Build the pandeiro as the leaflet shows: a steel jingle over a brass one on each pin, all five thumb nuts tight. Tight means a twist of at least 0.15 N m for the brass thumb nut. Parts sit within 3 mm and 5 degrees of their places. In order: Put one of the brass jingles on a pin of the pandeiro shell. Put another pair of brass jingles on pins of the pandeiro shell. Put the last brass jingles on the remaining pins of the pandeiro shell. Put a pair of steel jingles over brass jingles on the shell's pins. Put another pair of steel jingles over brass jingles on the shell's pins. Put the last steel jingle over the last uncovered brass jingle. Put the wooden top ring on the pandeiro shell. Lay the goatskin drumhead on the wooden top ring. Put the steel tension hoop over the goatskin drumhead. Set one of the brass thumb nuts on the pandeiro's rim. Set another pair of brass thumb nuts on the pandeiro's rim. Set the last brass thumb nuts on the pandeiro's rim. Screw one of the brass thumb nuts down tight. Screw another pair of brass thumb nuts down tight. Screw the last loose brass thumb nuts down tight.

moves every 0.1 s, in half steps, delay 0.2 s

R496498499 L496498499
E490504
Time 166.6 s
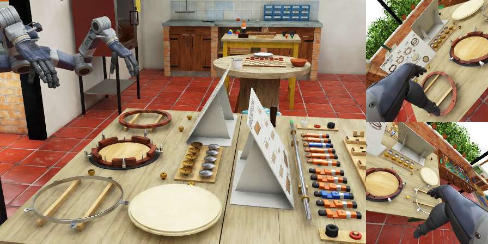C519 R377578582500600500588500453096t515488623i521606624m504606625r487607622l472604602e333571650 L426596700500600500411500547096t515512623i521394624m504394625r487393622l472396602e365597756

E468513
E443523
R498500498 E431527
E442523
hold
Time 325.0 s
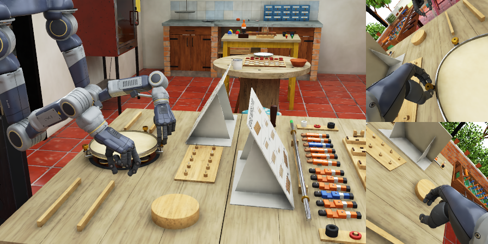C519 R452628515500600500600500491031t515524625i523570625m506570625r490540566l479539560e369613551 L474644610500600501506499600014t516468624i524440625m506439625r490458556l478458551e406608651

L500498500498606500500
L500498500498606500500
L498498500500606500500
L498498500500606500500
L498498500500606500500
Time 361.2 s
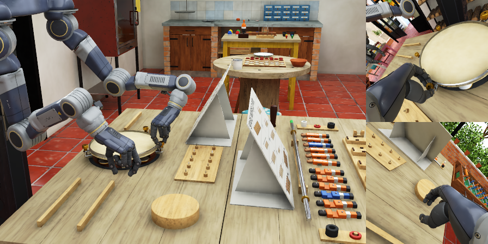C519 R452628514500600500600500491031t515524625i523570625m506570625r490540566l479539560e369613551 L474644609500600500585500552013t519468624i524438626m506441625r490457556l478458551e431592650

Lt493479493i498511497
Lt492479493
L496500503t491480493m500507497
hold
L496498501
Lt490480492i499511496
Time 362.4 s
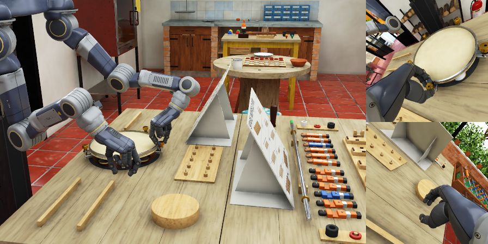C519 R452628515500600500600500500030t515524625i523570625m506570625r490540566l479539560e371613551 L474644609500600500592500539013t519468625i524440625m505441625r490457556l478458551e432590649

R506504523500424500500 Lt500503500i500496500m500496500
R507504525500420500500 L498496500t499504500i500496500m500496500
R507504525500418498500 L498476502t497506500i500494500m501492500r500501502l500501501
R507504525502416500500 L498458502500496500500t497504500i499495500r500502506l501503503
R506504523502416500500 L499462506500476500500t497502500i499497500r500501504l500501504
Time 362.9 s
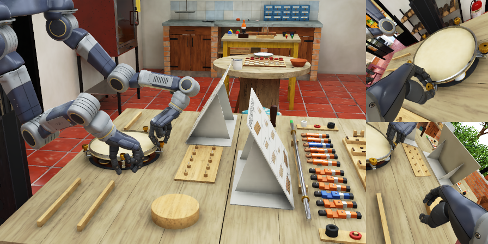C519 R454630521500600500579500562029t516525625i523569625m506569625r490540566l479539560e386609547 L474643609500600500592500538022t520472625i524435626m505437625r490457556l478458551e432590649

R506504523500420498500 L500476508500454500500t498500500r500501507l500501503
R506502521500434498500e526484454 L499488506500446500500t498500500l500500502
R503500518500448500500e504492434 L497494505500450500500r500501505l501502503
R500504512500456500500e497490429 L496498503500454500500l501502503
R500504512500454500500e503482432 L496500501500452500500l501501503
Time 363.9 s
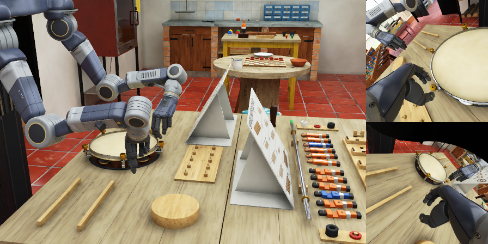C519 R458632531500600500467500594029t516525625i523569625m506569625r490540566l479539560e399595518 L474636611500600500529500596030t515476625i523431626m506431625r490460566l479462559e413605655

R504504524500418500500e560430485 L498498502500412498500
R507504525500418500500e562434503 L496500503500414498500
R507504525500418498500e558440516 L496500503500414500500
R506504523500424498500e547450524 L498498502500414500500
R504504522500432500500e538462529 L498498500500414500500
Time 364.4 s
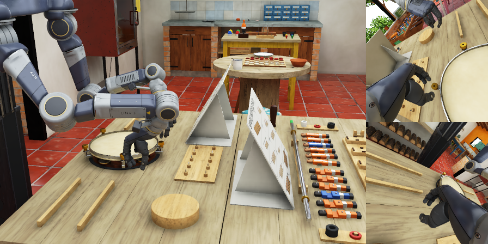C519 R460634539500600500407500537029t516525625i523569625m506569625r490540566l479539560e414578514 L474636612500600500444500583030t515476625i523431626m506431625r490460566l479461559e392613651

R503504516500446500500e527476525 L498500500500414500500
R502500512500462500500e518486521 L498500500500412500500
R499500506500478500500e510492512 L498498500500412500500
L498498500502414500500
L500500502502414500500
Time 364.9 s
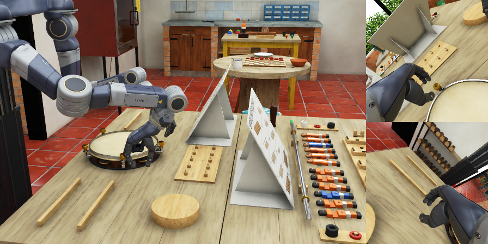C519 R462635542500600500400500495029t516525625i523569625m506569625r490540566l479539560e420572519 L474636612500600499403500524030t515476625i523431626m506431625r490460566l479461559e383614650

R498498500 L500498502500412500500
L498498502500412500500
L498498502502412502500
L498500502502418502500
L498498502500426500500
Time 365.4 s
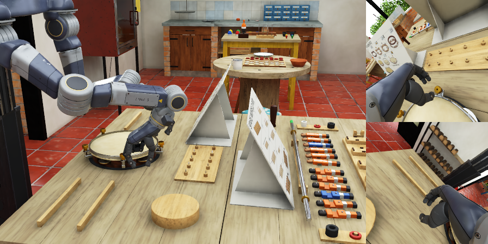C519 R462635542500600500400500493029t516525625i523569625m506569625r490540566l479539560e420572519 L474636613500600500421500439030t515476625i523431626m506431625r490460566l479461559e396612644

L498498502500442500500
L498498502500458502500
L498498502500468502500
L498498502500476500500
L498500500500486500500
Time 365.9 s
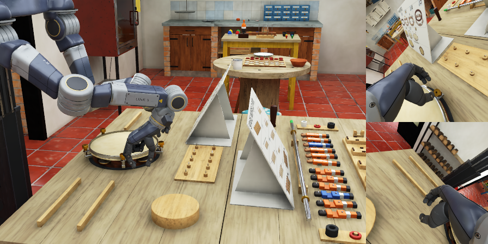C519 R462635542500600500400500493029t516525625i523569625m506569625r490540566l479539560e420572519 L474635613500600500458500409030t515476625i523431626m506431625r490460566l479461559e406608637

L498500500
hold
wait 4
L496498503
hold
hold
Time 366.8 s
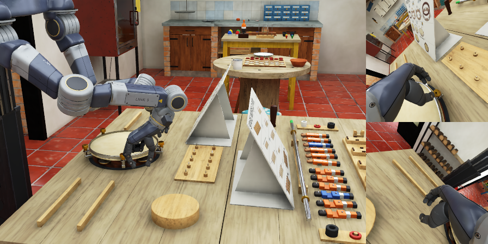C519 R462635542500600500400500493029t516525625i523569625m506569625r490540566l479539560e420572519 L474635613500600500466500406030t515476625i523431626m506431625r490460566l479461559e407607636

L498500500
B496505500
B488515500
B479527500
B472536500
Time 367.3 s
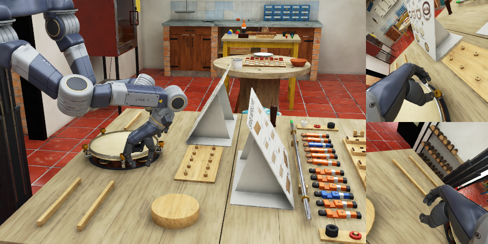C519 R460636546500600501400500493029t516525625i523569625m506569625r490540566l479539560e419572522 L472636616500600501466501406030t515476625i523431626m506431625r490460566l479461559e405607639

B467543500
R495496507500500500500 B465545500
B466543500
B471537499
B478529499
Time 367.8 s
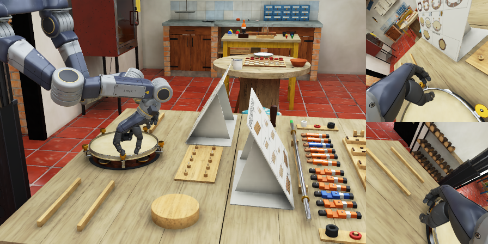C519 R445635574500600500400500493029t516525625i523569625m506569625r490540566l479539560e406572547 L458635645500600500466500406030t515476625i523431626m506431625r490460566l479461559e392607664

B486518500
hold
hold
hold
hold
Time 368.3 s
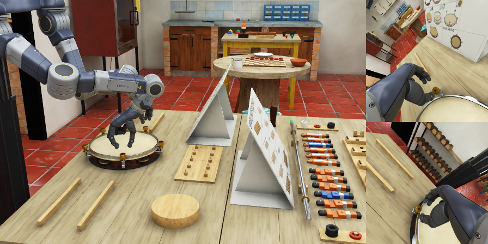C519 R442635580500600500400500493029t516525625i523569625m506569625r490540566l479539560e401572557 L455636651500600500466500406030t515476625i523431626m506431625r490460566l479461559e388607673

hold
hold
hold
hold
hold
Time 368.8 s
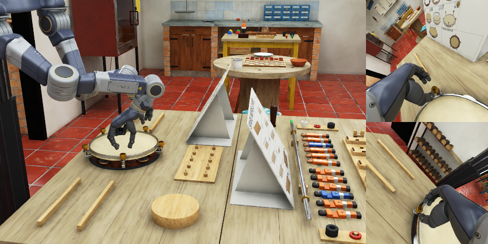C519 R442635580500600500400500493029t516525625i523569625m506569625r490540566l479539560e401572557 L455635651500600500466500406030t515476625i523431626m506431625r490460566l479461559e388607673

hold
R494500499 L496498499
R491500498 L495498497
hold
L498500498
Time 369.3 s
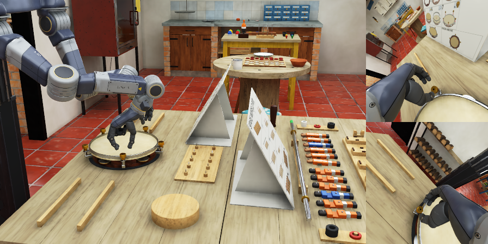C519 R442636579500600500400500493029t516525625i523569625m506569625r490540566l479539560e400573556 L455635650500600500466500406030t515476625i523431626m506431625r490460566l479461559e388607673

hold
hold
hold
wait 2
R496514501e505496503 L498514500
R496530501e505494507 L498530500498502500500
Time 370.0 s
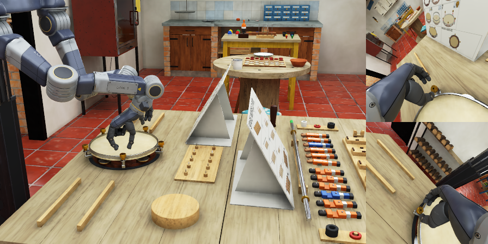C519 R442636579500600500400500493029t516525625i523569625m506569625r490540566l479539560e400573556 L455636650500600500466500406030t515476625i523431626m506431625r490460566l479461559e388607673

R496532501e504500511 L498534502
R496528501e503504514 L498528502500500500500
R496516501 L498516500
R498504500
hold
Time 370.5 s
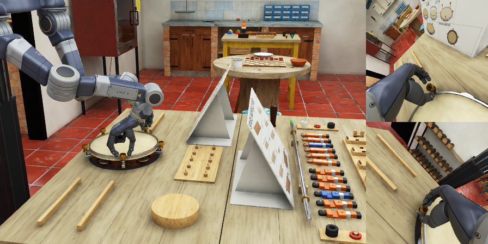C519 R441643579500600500400500493029t516525625i523569625m506569625r490540566l479539560e401573558 L455643650500600500466500406030t515476625i523431626m506431625r490460566l479461559e386608673

hold
Rt499504500i500496500m500496500 L500500502t500495500i500505500m500504500
R498498502500502500500t499512500i500488500m500488500 Lt500488500i500512500m500511500
Rt500505499i500498499m500497499r500500499 Lm500511500
R498498502500502500500t500502500i500497500m500498500r499500500 L500498500500502500500t500495498i500501499m500500499
R498498502500508498500t501506498i500496499m500497499 L498500502500510500500t501489496i499501498m500499498r500500498l500500498
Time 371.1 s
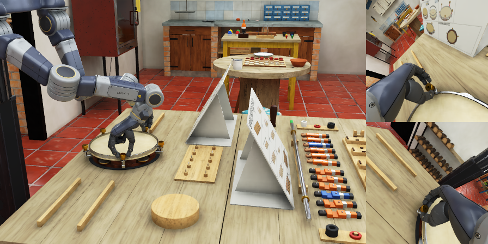C519 R441643579500600500400500494017t515531625i524563626m507562626r490540566l479539560e401573558 L455643650500600500465500406017t515470626i524439626m506439626r490460566l479461559e386608673

R498500500500522498500t501514496i499491498m500492498r500500497l500500498 L498502502500524500500t502482493i499504497m500503497r500500497
R496500501500556500500t502518494i499489497m499490496 L498500502500554498500t502482493i499506497m500505497l501500497
R496500501500588500500i498490497l501500497 L499500504500586498500t501481494i499509498m500507498r500500497
R496500501500602500500t503518494r500500497l501501497 L499498504500602500500i499509498r500500497l501499498
R498500502500604500500t504519494i498490497r500500497e445534447 L501498504500604500500r500500497l500500498
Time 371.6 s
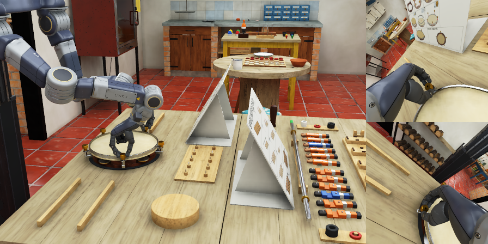C519 R441643579500600500406500534014t514532624i524561625m506561625r490540563l479539558e397576554 L455644649500600500432499427015t516468624i523438624m506438623r490460563l479461556e378611680

R498500502500600500500m500492497l500500498 L500500502500602498500r500500497l500500498
R498500502500596500500r500500497l500500498 L501498504500598498500r500500497l500500498
R498500502500594500500t503520493l500500498 L501498504498596498500
R498500502500592500500e412552478 L501498504498594498500r500499498l500499498
R498500502500592500500r500501498l500501498 L500498502498592498500
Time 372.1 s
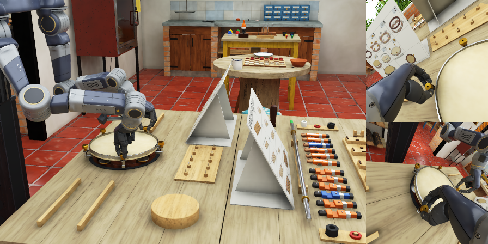C519 R441643579500600500479500598014t515532624i524561626m506561625r490540559l479540553e379588542 L455643650499600500402499520014t516468624i524439625m506439624r491460558l479460553e362614687

R498500502500592500500 L502498502498594498500
R498500502500596500500 L502498502498598498500t499482494r499499499l500499499
R498500502500600500500r500501499l500501499 L502498502498602498500
R499500504500602500500 L502498502498604498500
R501500504500604500500 L502498500498606498500r500499499
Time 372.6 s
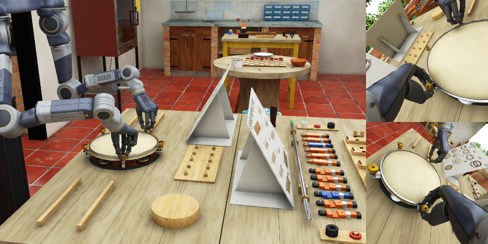C519 R441643579500600500556500583014t515532624i524561626m506561625r490541557l478541552e354603547 L455644650499600501447499584014t517468624i524439625m506439624r490459557l478459551e372613688

R501500504498604500500r499501499 L502498500498606500500
R500500502498604500500 L502498500498606500500
R500500502498602500500 L502498500498604500500
R498500502498600500500 L500498498498602500500
R498500502498596500500 L500498498500598500500
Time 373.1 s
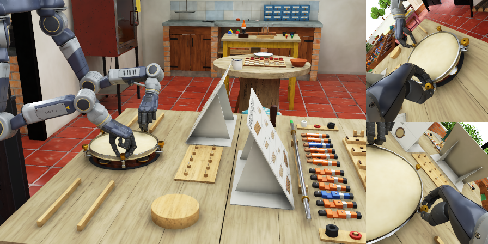C519 R441643579500600501600500500014t514532624i524561625m506560625r490542556l478542551e341613569 L455644650500600500540500592014t517468624i524439625m506439624r490458556l478458551e397603691

R498500502498594500500 L500498498500596500500t498483494m500506497r500499499
R498500500496596501500 L498498498500596500500
R500500500496600503500 L498498498500600500500
R500500500498602502500 L498498498500604500500
R500500500498604500500 L498498498500606500500e539450472
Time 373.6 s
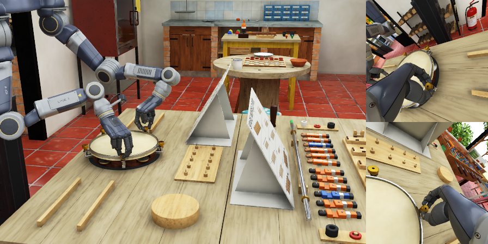C519 R441643579500600501561501421014t514532624i524561625m506561625r490542556l478542551e355611567 L455644650500600500597500525014t516467624i524439625m506438624r490457556l478458551e415589685

R498498500498600502500 L498496498500602500500e534452487
R498498500498566502500t505520493r500501500 L498498500500566502500
R498498500498526502500 L496498501500524502500
L496496501500504500500
hold
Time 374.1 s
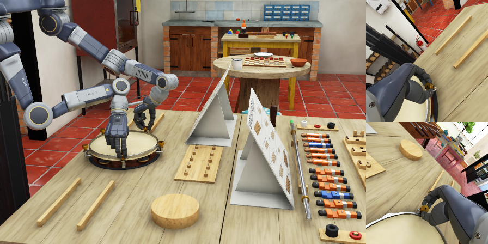C519 R441643579501600500497500400014t514532624i524561625m506561625r490543556l478542551e373605571 L455644650500600500590500457014t515467624i524439625m506438624r490457556l478458551e420581681

Rt504516495i498492497m500494497 Lt499487496i499506498
Rt501506498i499497499m500498499 Lt499495499i499502499m500502499
R500498498500498500500t500499500i500501500m500501500 L494496499500498500500t500501500i500499500m500499500
R500498498500480500500t500498500i500502500m500502500 L494496499500480500500t500502500i500498500m500498500
R498500500500458500500t500497500i500503500m500503500 L496498501500458500500t500502500i500497500m500497500
R498500500500428500500t500497500i500504500m500504500 L498500500500428500500t500502499i500497500m500497500e496506523
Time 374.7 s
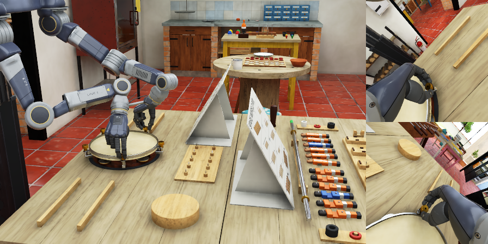C519 R442643579500600500500500400017t514530624i524562626m506562625r490543556l478542551e372605571 L455643650500600500591500459017t515470625i524437625m506437624r490457556l478458551e420581682

R498500498500404500500t500496500i500504500m500505500r500500503l500499503 L496498501500404500500m500499500
R496500501500394500500t501498500m500503500r500500504e400528486 L496498501500394500500
R494500503500392500500r500499503l501498506 L496498503500394500500t500502500i500499500m500500501r500501504l500501501
R496500503500398500500r500498506 L498498502500398500500i500499500m500499501r500501503l501502505
R498498500500404498500l500500503 L498498500500404500500t500501501m500498501r500502507
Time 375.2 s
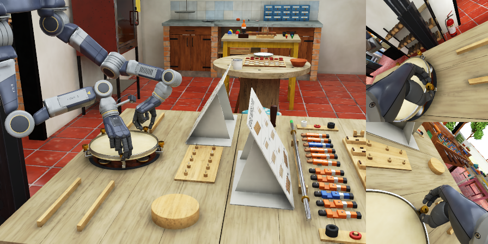C519 R442643579499600500571501429026t514526624i524567626m506567625r490543559l478541554e350612568 L455643650500600500593500536023t515472624i524434625m506435624r490457556l478458551e414590692

R500498500502404498500r500500503l500500502e466502504 L498500500500406500500r500501504l500501503
R500498500502402498500r500500502l500500502 L498500500500402500500r500500504l500500502
R498500498500398498500e513486441 L498500498500398500500r500500502l500500502
R498500498502394500500 L498500498500394500500r500500502
R495502497502390502500r500499501 L498498498500392500500r500500502l500500502
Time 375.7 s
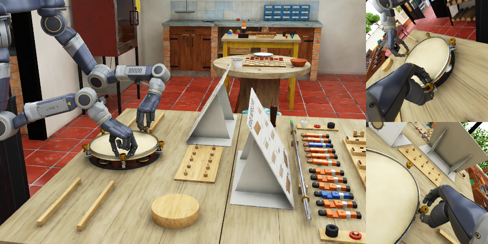C519 R442643580500600500599500514026t515526624i524567626m506567625r490541565l478539559e342612565 L455643650500600500527500596025t515473625i524433625m506433625r490459563l478461556e392605698

R496500499502388502500 L498498500502390500500l500500502
R498500498502388502500 L498500500502390500500r500500502
R500496500502390500500 L498500498500392500500r500501501
R498496502502394500500 L498500498500396500500
R498496502502400502500 L498500500502400500500
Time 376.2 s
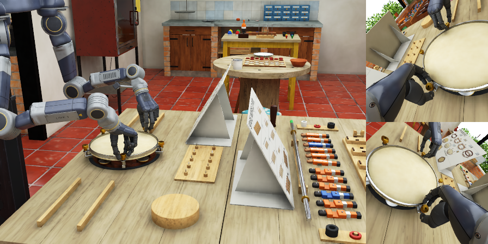C519 R441644579500600499539501592026t515526624i524567626m506567625r490540566l478539559e361598543 L455643650499600500431500573025t515473625i524433625m506433625r490459566l478461559e366614690

R498496502500404502500e602434501 L498500498502406500500
R500496502500404500500 L498500498502406500500
R500498500500404500500e591440531 L498500500502404500500e542496488
R498498502500402500500 L500500498502402500500
R498498502500396500500 L500500498502396502500
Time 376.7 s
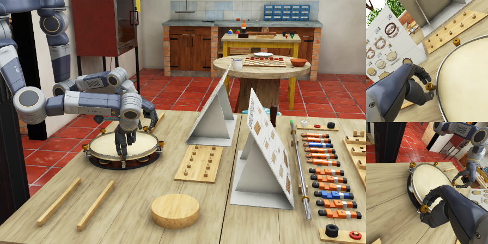C519 R442643579500600500450500586026t515526624i524567626m506567625r490540566l478539559e387582544 L455643650500600499401499489025t515473625i524433625m506433625r490460566l478461559e366614688

R498498502500390500500 L498498500502390502500
R498498500500388500500e547466554 L498498500502388502500
R498498500500410500500 L498498498502410502500
R498498500500454500500 L495496497502452502500
R496498501
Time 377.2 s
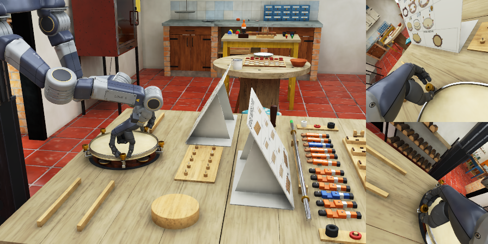C519 R442643579500600500400500506026t515526624i524567626m506567625r490540566l478539559e401573557 L455644650501600499454500411025t515473625i524433625m506433625r490460566l478461559e386608677

hold
hold
hold
R496500501t500503500i500496500m500497500 Lt500496500i499503500m500503500
Rt500511500i500494500m500490500 Lt500494500i499505500m500510500
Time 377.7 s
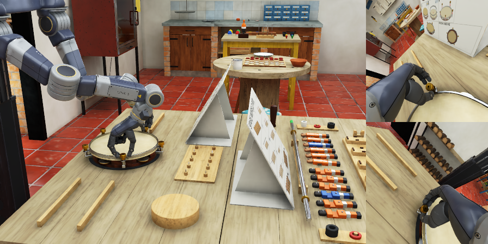C519 R442643579500600500400500494026t515526624i524567626m506567625r490540566l478539559e401572558 L455643650500600500466500406025t515473625i524433625m506433625r490460566l478461559e388608676

Lt500494500m500507500
R496498501500504500500t500504500i500494500m500495500 L498498500500504500500t500499500i500505500m500505500
R496498501500522500500t501504499i499497500m500498499 L498498500500522500500i500505500m500500499
R496500501500544500500t501512496i499495498m500494497r500501498l501500498 L498498500500544500500t501491497i500503499m500504498
R496500501500574500500t502520494i498492497m500491496r500500497 L498500500500574500500t501483495i499505498m500507497r500500497l501500498
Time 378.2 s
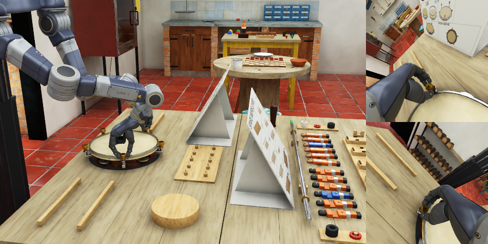C519 R441643579500600500400500497016t515530625i524562626m506561626r490540566l478539559e401573557 L455643650500600500462500407017t515471625i524438626m506439626r490460566l478461559e387608677

R496498501500598500500t502516495i499493498m500493497l501500497e465522456 L496500501500598500500t501483495i499505497
R496498501500606500500t502516495i499493498m500493497r500500497 L496498501498608498500t500484495i499506498m500507497r500500497l501500497
R496498501500606500500t503519493i498492497m499492496r500500497l501500498 L498498500498606498500t500481494i499508498m500509497r500500497
R496498501500602500500t503521492i498491496m499490495r500500497l501500498 L498498500500602498500t500480493i498509497m500510496r500500497l501500498
R496498501500596498500r500500497l500500498e415548461 L498498500500596498500r500500497l500500498
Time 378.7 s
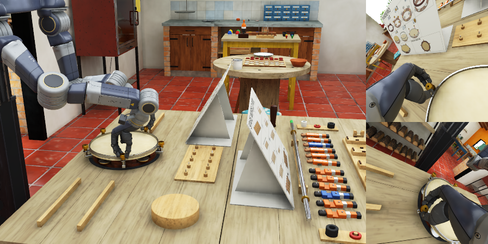C519 R441643579500600500428500569014t514532625i524561626m506561626r490540562l479539556e389581546 L455643650499600500407499463014t516468624i524438625m506440625r490460563l479461557e368614687

R498498500500594498500t504521493m500491496l500500498 L498498500500594498500r500500497l500500498
R496498501502594500500i498491497r500501497l500500498 L498498500500594498500l500500498
R496498501500594500500e409554501 L498498500500596498500r500499497l500499498
R496500503498600500500t503518494i498492497m500492496r500501498l500501498 L498498500500602500500
R496500503500608498500t503520493i498490497m500490496 L498498498498608500500
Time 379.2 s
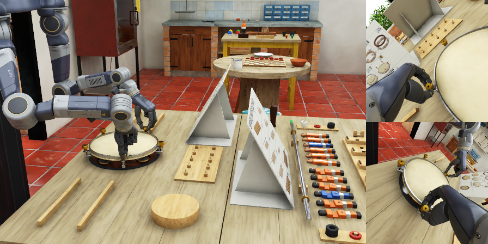C519 R441643579499600500519500598013t515533624i524561625m506561625r490541558l479540553e365595540 L455643650500600500418500557014t516468624i523439625m506440625r491460558l479460553e364614689

R496498503500610498500r500501499 L498498498498612500500r499499499l500499499
R498498502500610500500l500501499 L498498498498612500500
R498498502500612500500r499501499 L498498498498612500500
R498498502498610498500 L496498499498610500500r500498499l500499499
R498496502498602498500 L496498499500604498500
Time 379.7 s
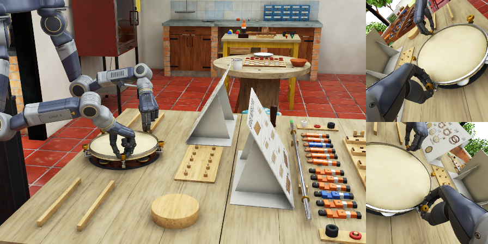C519 R441643579499600501590500544013t515532624i524561625m506560625r490542557l478541551e343611560 L455643650500600500496500600014t516468624i523439625m506440625r490459557l478459552e388608694

R498498502498596500500e507508548 L496498499500596500500
R498500500498594502500 L498498498500594500500
R496498501498592500500 L498498498500592500500
R498498500496596501500 L496498499500594500500
R498498500498604500500 L496498501500602500500t499482494i499507497m500509496
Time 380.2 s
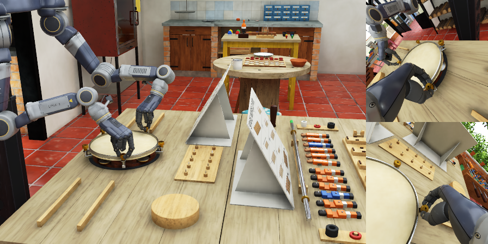C519 R441644579499600501589501454013t515532624i524561625m506560625r490542556l478541551e345613570 L455643650500600500579500562014t516468624i523439625m506440625r490457556l478458551e410593691

R498498500498610500500 L496498501500610500500t499480493i499508497
R498498498498612500500 L496496501500612500500t499482494i499507498e534456463
R498496500498594500500t501520493r500501499 L496496501500594500500t498485495i499506498m499507497e525464481
R498496500500552500500 L498498500500550500500t498483494i499507498m499508496
Lt499484495m499508497
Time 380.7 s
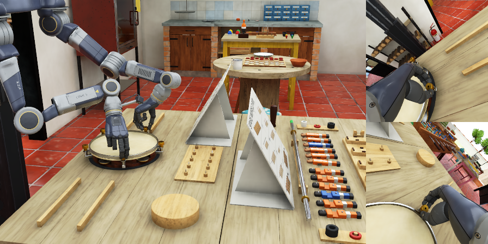C519 R441644579500600500511500401013t516532624i524561625m506560625r490542556l478541551e371606571 L455643650500600500595500470014t516468624i524439625m507440625r490457556l478458551e420581682

Rt501516495i499493498m500494497r500501500 L496496501t499487496i499506498m500507497
Rt501514496i499494498
hold
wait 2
R496496499 L496496501
R495496497
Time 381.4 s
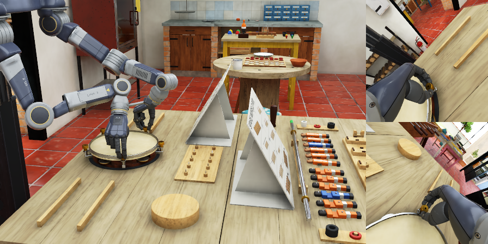C519 R441643579500600500497500400014t515532625i524561625m506560625r490543556l478541551e373605572 L455643650500600500591500458014t515468624i524439625m506440625r490457556l478458551e421581682

hold
R498496498t501516495i498493498 L494494501t499485495m500508496
Rt501518494m499493497 Lt500483494i498507498m500509496
Rt501520493i498492497m499492496 L496496501t500485495i498506498m500508497
Rt501518494m499493497 Lt499488497i499504499m500506498
Rt501507498i499497499m500497499 Lt500495499i500502499m500503499e506490501
Rt500499500i500501500m501501500 Lt500501500i501500500m500499500
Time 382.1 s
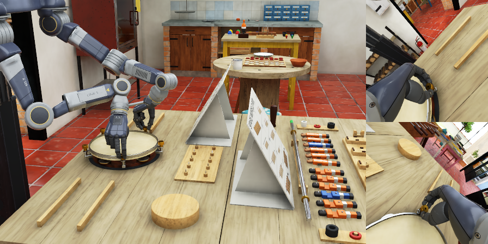C519 R441643579500600500498500400014t515532624i524561625m506560625r490543556l478541551e373605571 L455643650500600500591500458014t515468624i524439625m506440625r490457556l478458551e421581682

R498494498500484500500t500498500i500502500m501502500 L496496501500484500500t500501500i500498500m500498500e505490505
R498496498500460500500t500497500i500503500m501504500 L496496501500462500500t500502500i500496500m500497500
R498500500500430500500t500497500i500504500m500504500 L496498501500432498500t500503500i500495500m500496500
R498500500500406500500t500496500i500504500m500505500r500498503l500500502e418526475 L496500501500404500500m500496500
R496500501500396500500t500498500i500503500r500497504l500499503 L498500500500394500500t500503499i500499500e474532554
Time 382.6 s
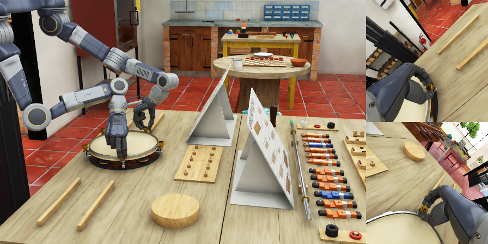C519 R441643579500600500526500404022t515527625i524564625m507564625r490543556l478541551e366608569 L455643650500600500599500485021t515472625i524436625m506437626r490457556l478458551e421581685

R496500503500396500500r500498507l501498506 L498498500500396500500t500501499i500499500m500498499r500502502l500501502
R496500503500400498500t500501500r500500504 L496498501498402500500m500499500r500501504l500501503
R498498502502404498500r500500503l500500503 L496498501498404500500m500499500r500503505l501502505
R498498500502404498500r500500502l500500502e463504509 L498500500500406500500r500501506l500501503
R500498498502402498500r500500502l500500502 L500500500500404500500r500500504l501502504
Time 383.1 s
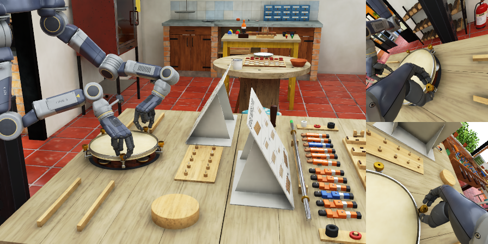C519 R441643579499600500590501457027t515526625i524567625m506567625r490541562l479539557e343613571 L454643650500600500576500565026t515474624i524433625m506433625r490459559l478459553e408594699

R500500498502400498500r500500502l501499502 L498498498500400500500r500500504
R498500498502394500500r500500502e531476417 L498498498500394500500l501501503
R496500499500390500500 L498500498502392500500r500500502
R498500498502388500500 L498500498502390500500
R498500500502388502500 L498498498500390500500r500500501l500500501
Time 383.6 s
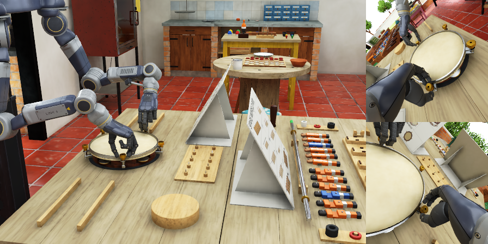C519 R441643579500600499588501548026t515526625i524567625m506567625r490541565l479539559e346609556 L455643650500600500491500600026t515474624i524433625m506433625r490460565l479461558e382609700

R500496498502390502500 L498498500500392500500
R500496500502394502500 L498500500500394500500
R500496502502398502500 L498500500502398500500
R499496504502404500500e600434493 L496500501502404500500
R499496504502406500500 L496502499502406500500e512500486
